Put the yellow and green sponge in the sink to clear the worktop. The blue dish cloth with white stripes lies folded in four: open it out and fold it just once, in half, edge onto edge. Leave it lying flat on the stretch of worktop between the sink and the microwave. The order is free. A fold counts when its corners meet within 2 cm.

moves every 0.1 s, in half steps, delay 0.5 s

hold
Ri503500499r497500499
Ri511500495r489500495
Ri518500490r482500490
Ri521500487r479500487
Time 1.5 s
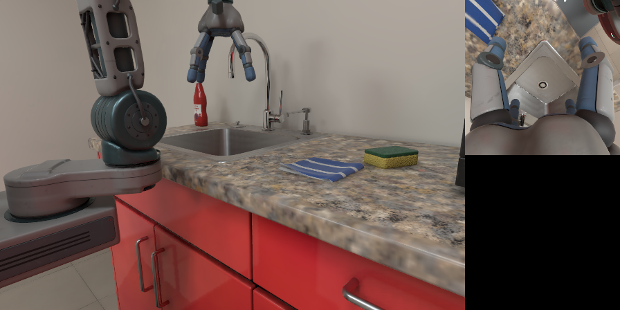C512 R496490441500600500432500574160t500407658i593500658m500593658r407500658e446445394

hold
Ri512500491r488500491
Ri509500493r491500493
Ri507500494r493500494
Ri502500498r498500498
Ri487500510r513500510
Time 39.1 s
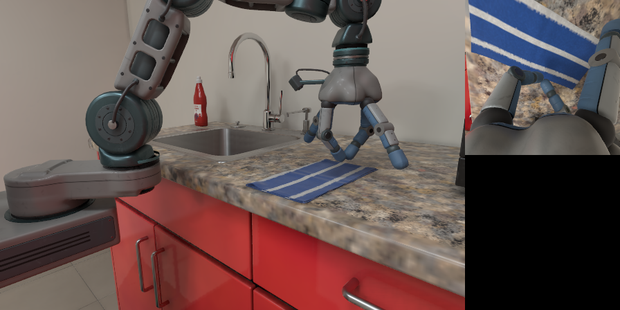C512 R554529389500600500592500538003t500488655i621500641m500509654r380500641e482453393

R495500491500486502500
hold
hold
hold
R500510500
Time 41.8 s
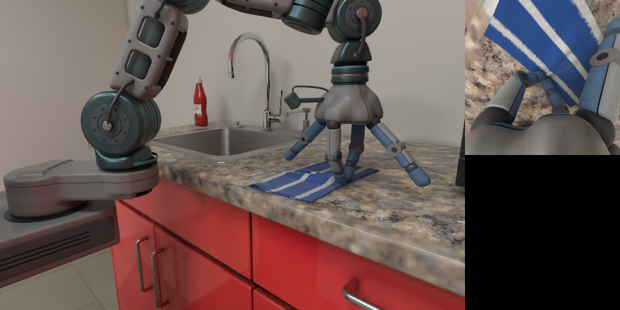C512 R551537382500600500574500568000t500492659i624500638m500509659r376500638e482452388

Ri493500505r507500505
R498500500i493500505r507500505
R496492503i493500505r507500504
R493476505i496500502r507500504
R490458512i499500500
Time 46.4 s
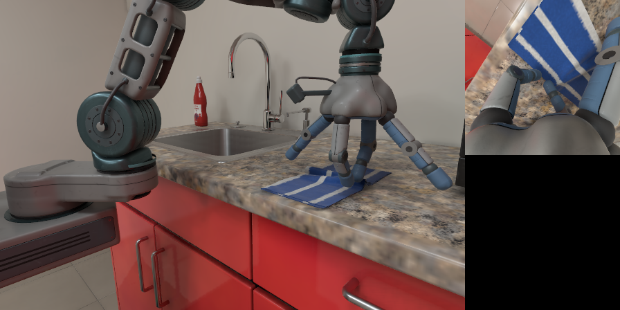C512 R550533370500600500574500568012t500485658i624500638m500515657r376500638e481452382

R495514495
R497518496
R500516498
R500510500
R500504500
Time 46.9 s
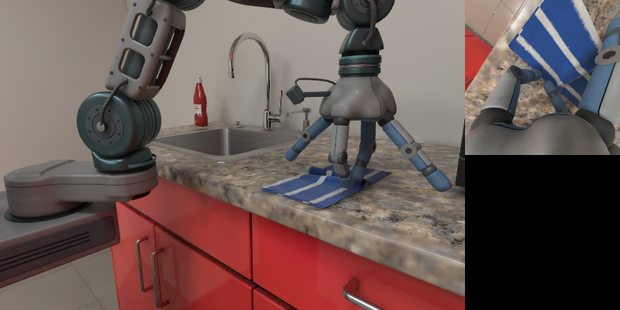C512 R549534369500600500574500568011t500485658i624500638m500515657r376500638e481452382

Rm500500501
Rt500499500
hold
Rt500504500m500496500
Rm500496500
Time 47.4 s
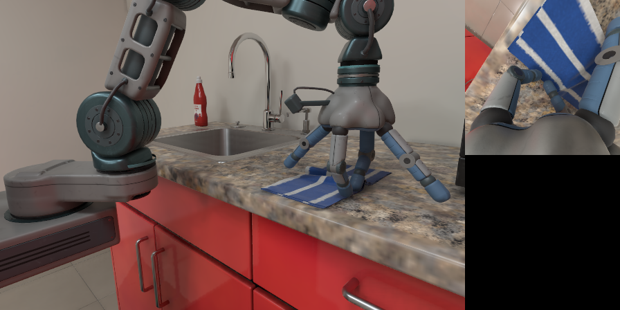C512 R549537369500600500574500568011t500485657i624500638m500515657r376500638e481452382

Rt500505500m500496500
Rt500505500m500496500
Rt500505500m500496500
Rm500495500
Rt500505497i499500501m500494497
Rt500510494i498500502m500486492r503500503
Rt500515491i495500504m500478486r506500506
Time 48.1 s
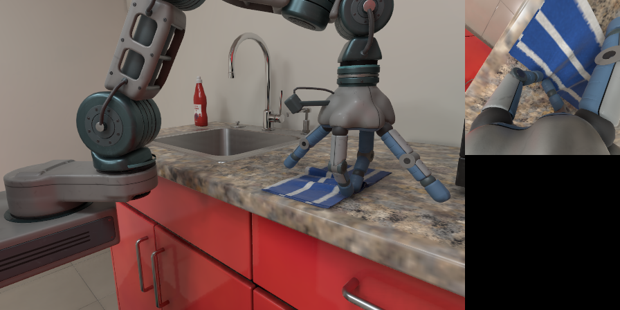C512 R549537369500600500574500568002t500489658i624500638m500511657r376500638e481452382

Rt500516491i493500506m500477486r507500506
Ri493500505m500478486r508500506
Ri493500505r507500506
Ri493500505r507500505
Ri493500505r507500505
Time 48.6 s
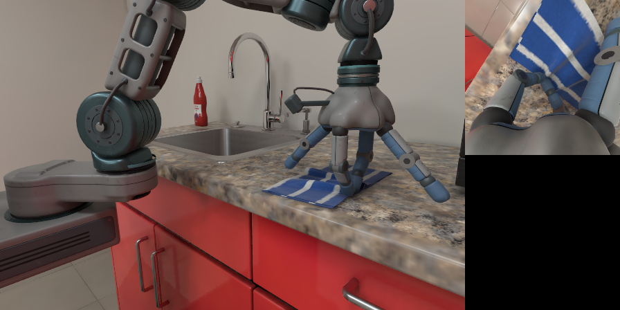C512 R549537369500600500574500568000t500493657i623500639m500508657r377500640e481452382

Ri494500504
Ri493500504r505500503
R500496500i493500504
R500490500
R500486500i496500503r503500502
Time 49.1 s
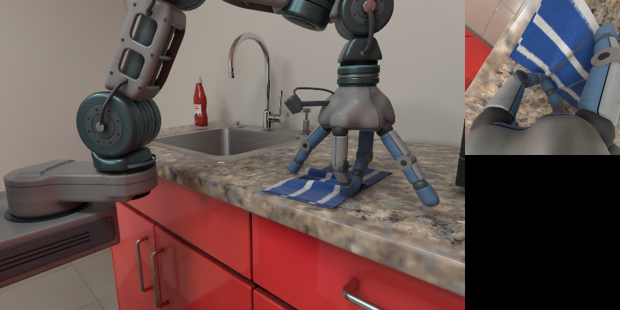C512 R549537369500600500574500567000t500494657i612500647m500507657r389500648e481452382

R500486502i496500503r503500502
Ri495500503
R500496500i495500502r500500499
Rr499500499
Rr501500500
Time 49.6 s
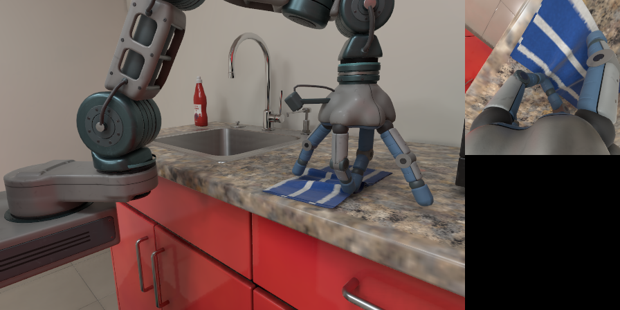C512 R549536369500600500574500568000t500494657i603500652m500507657r395500652e481452382

Rt500514492r503500501
R500502500t500509494i507500497m500485490r497500498
R500502498t500498498i515500492m500498497r486500491
R500502498t500490500i520500488m500508500r480500486
R500502498t500490501m500509501r483500488
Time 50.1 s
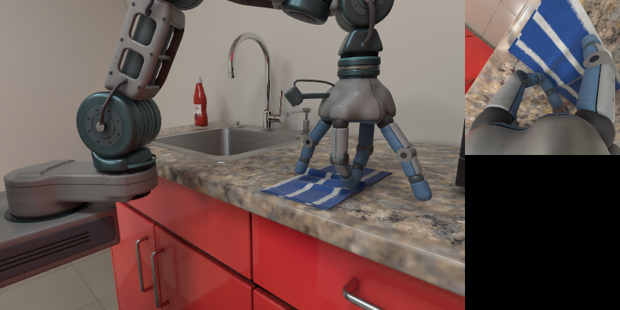C512 R549534369500600500574500568000t500494657i597500656m500507657r397500653e480452382

Ri513500490
Rt500498501i509500492r495500496
R500500500
hold
Rt500501500i501500499m500499500
R500506500
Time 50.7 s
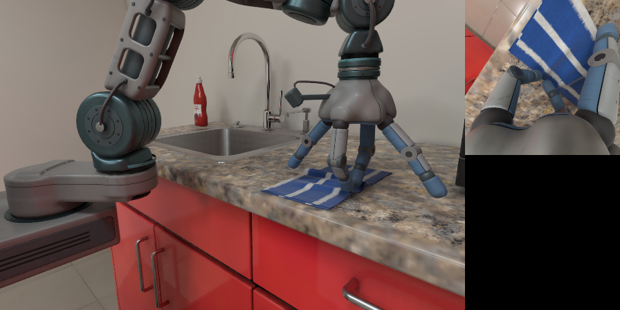C512 R549535368500600500574500568010t500485657i617500645m500514657r379500641e480452382

R500512500
R500514500
R500512500
hold
hold
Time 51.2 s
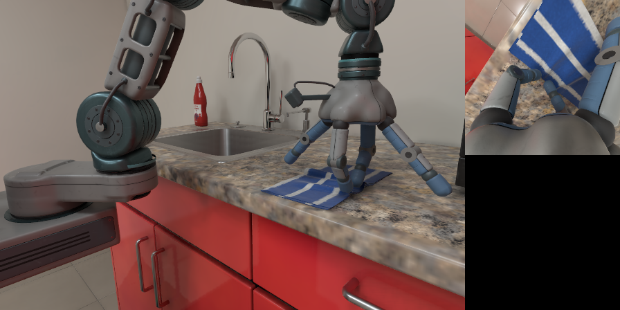C512 R549535368500600500574500568013t500484658i624500638m500516658r376500638e480452382

Rt500505500m500495500
hold
Rt500505500
Rt500505500m500496500
Rt500505500m500496500
Rt500505500m500495500
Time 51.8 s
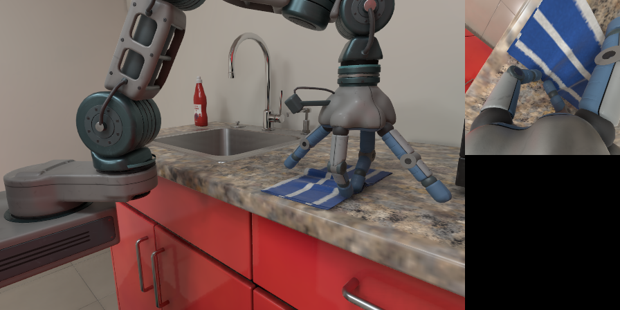C512 R549537368500600500574500568011t500485657i624500638m500515657r376500638e481452382

Rt500503498m500495498
Rt500510494i498500502m500486492r502500502
Rt500516491i495500504m500477486r506500505
Rt500518490i493500506m500475484r507500506
Ri493500505r507500506
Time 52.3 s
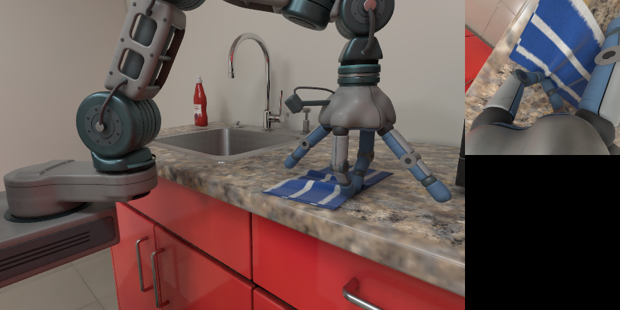C512 R549537368500600500574500568000t500492658i624500638m500510658r376500638e481452382

Ri493500505r507500505
Ri493500505r507500505
Ri493500504r507500505
Ri494500504r507500505
R498504500i495500504r507500505
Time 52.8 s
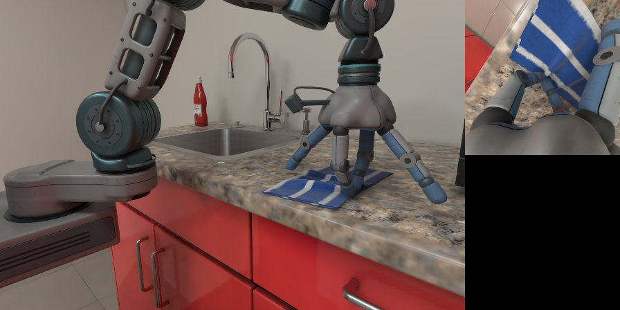C512 R549537368500600500574500568000t500492658i619500642m500509658r382500643e481452382

R496494503i496500503r504500502
R495480507i495500503r500500499
R490456514i493500504r497500498
R483442521r499500499
R479452521i494500503r504500502
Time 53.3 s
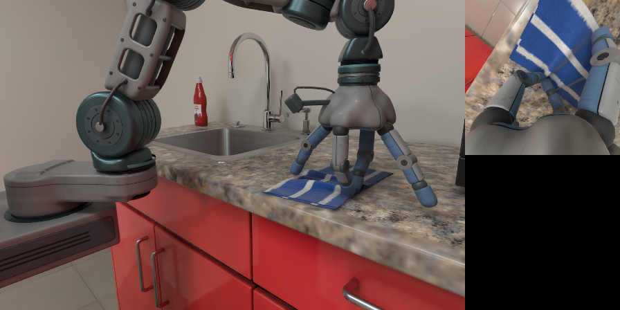C512 R549537368500600500574500568000t500492658i609500649m500509658r392500651e481452382

R483470519i495500502r503500502
R490486512r504500502
hold
hold
Rr502500501
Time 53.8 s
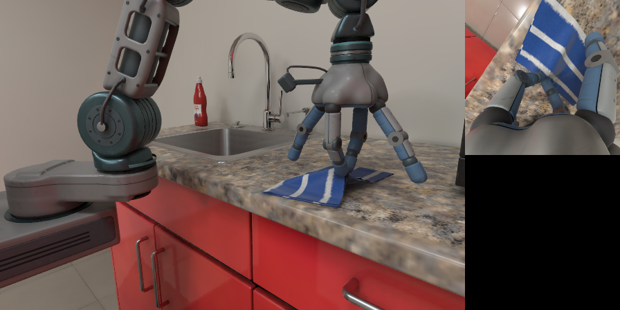C512 R546528371500600500574500568000t500492658i601500654m500509658r393500651e477450384

R500500500r503500501
R495494505
R490488512r503500501
R480478525r502500501
R471470537
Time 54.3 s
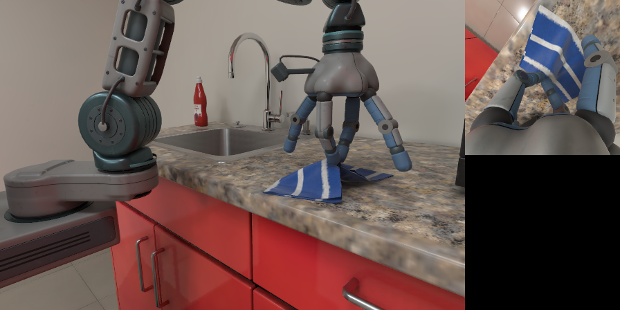C512 R544525373500600500574500568000t500492658i597500655m500509658r398500654e474449385

R464468544
R461470549
R464478544
R470484539
R478492528e478496503
R487494518
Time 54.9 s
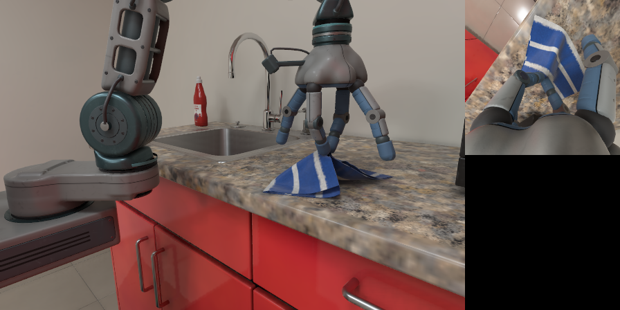C512 R540521378500600500574500568000t500492658i597500655m500509658r402500656e469447388

R493498507
hold
hold
hold
hold
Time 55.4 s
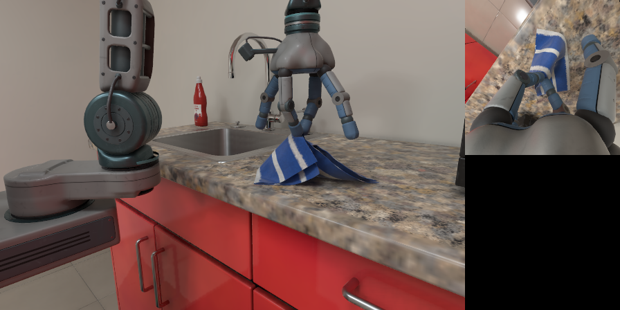C512 R531515389500600500574500568000t500492658i597500655m500509658r402500656e459445392

R507506493
R516514483
R526524470
R534532460
R538538456
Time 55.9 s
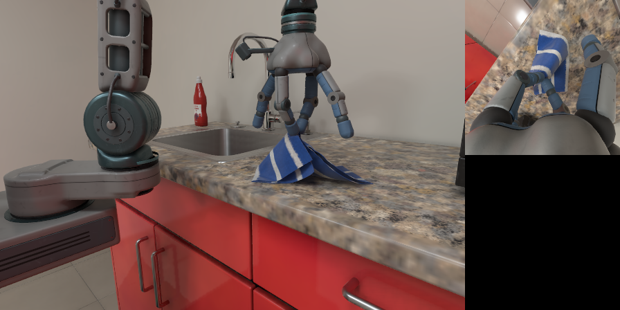C512 R530515390500600500574500568000t500492658i597500655m500509658r402500656e459445392

R539540453
R537542454
R537544454
R537542454
R537538454
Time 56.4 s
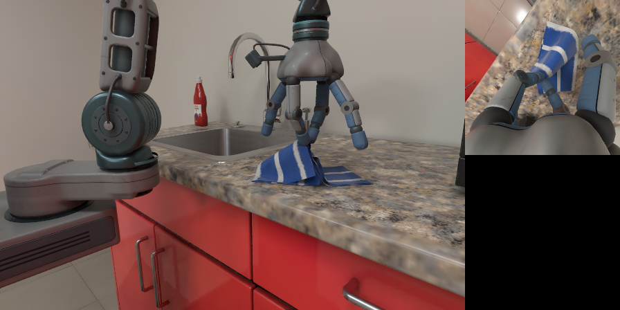C512 R536520384499600500574501568000t500492658i597500655m500509658r402500656e465446390

R537530454
R536522458
R527512467
R517506479
R509502491
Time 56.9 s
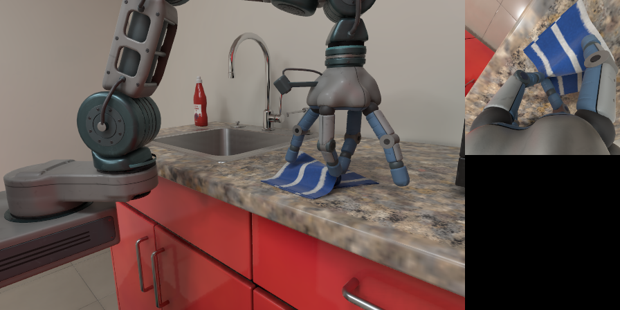C512 R546531372499600500574501568000t500492658i597500655m500509658r402500656e477450383

hold
hold
hold
R500490502t500513492i503500499m500480487r498500499
R498478502t500492498i510500495m500503496r487500493
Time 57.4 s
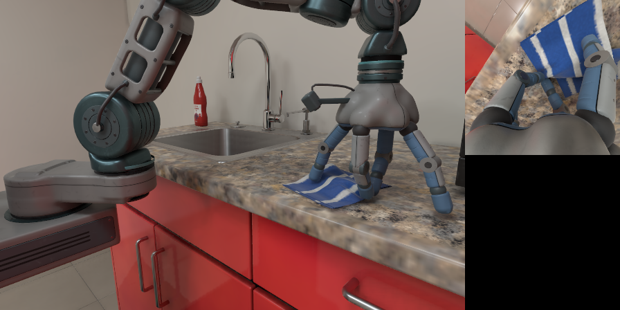C512 R554536362499600500574501568000t500492658i597500655m500509658r402500656e486455378

R498466510500498500500t500468502i518500489m500528500r485500491
R497458521500494500500t500463501i521500486m500536501r482500488
R497464533500482500500t500473499i518500487m500533501r485500489
R496476541500470500500t500487498r488500490
R496488549500464500500m500507499r493500494
R496492555500462500500
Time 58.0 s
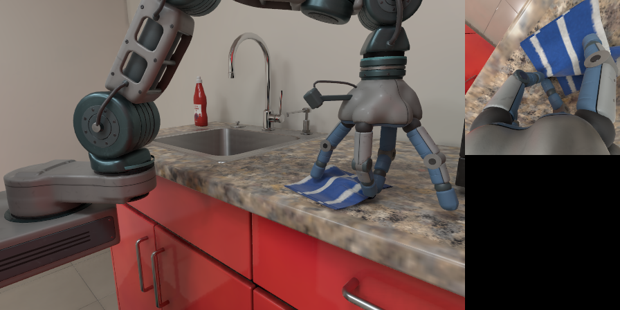C512 R555534362500600500574500568000t500491657i600500654m500509657r399500654e486455378

R501496557500462500500
R506496552500462500500
R508498535500462500500
R507500521500462500500
R506500511500464500500
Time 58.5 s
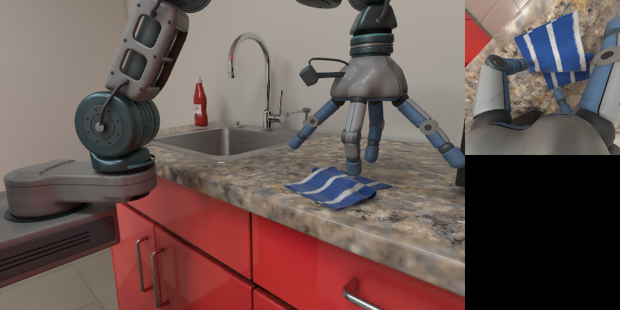C512 R554527371500600500559500581074t500454657i623500639m500547657r377500639e482453382

R506500511500464500500
R508500511500462500500
R508500511500462502500
R508500511500464502500
R508500511502464500500
